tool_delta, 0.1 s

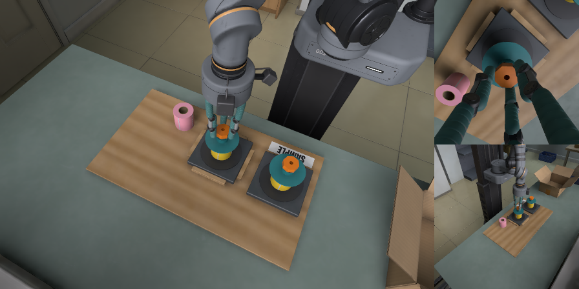R 31 551 384, -1 100 0, 83 1 -56, 35. Camera 687, 3 85 52, 100 -3 0

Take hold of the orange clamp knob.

R499501500500499554465
